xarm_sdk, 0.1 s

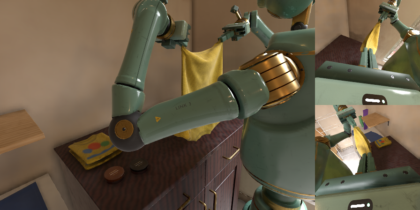R 342 -130 466, 21 91 -36, 97 -23 0, 3. L 343 145 467, 20 -91 -36, -98 -21 -1, 3. Base. Camera -73 672 487, 69 -64 -35, -70 -72 -6
right.set_servo_cartesian([341.6, -129.8, 465.7, 179.6, -68.7, 77.3])
right.set_gripper_position(24)
left.set_servo_cartesian([343.0, 144.9, 466.5, -178.9, -68.8, -78.6])
left.set_gripper_position(22)
base.move(0.0, 0.0, 0.0)

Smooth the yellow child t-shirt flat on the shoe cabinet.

right.set_servo_cartesian([313.5, -129.5, 459.6, 179.8, -66.8, 82.6])
right.set_gripper_position(42)
left.set_servo_cartesian([316.2, 145.2, 460.5, -179.1, -67.0, -83.4])
left.set_gripper_position(40)
